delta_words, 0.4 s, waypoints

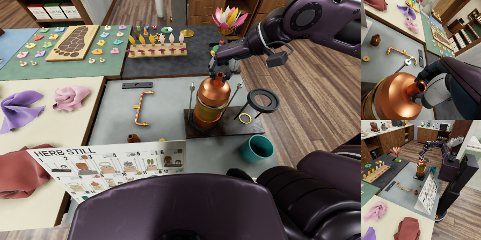R 120 267 296, 0 100 1, -89 -1 45, 18, tips 13 23 105, 19 54 105, 5 53 106, -9 36 47, -18 35 43. Base. Camera 579, 0 88 47, 100 0 0

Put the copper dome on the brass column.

R right 1 down 15 near 1 tipaway 1 close 15t501521493i498489496m500490495r500499500l501499501 B500500500
